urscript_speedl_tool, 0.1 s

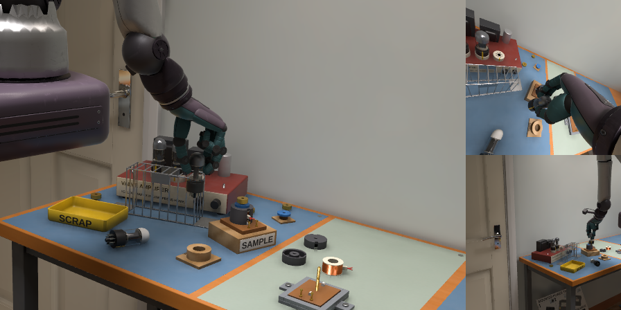R -42 329 1142, 0 100 0, 85 0 53, 19, tips 15 27 124, 24 61 125, 6 62 126, -10 43 56, -22 42 51. Camera 473, 2 26 97, 100 -7 0

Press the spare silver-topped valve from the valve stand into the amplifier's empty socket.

speedl(in_tool([0.083, 0.056, -0.040, 0.00, 0.00, -0.69]), a=5)
rq_move(242)
set_thumb([0.000, 0.000, 0.000])
set_index([0.000, 0.000, 0.000])
set_middle([0.000, 0.000, 0.000])
set_ring([0.000, 0.000, 0.000])
set_little([0.000, 0.000, 0.000])
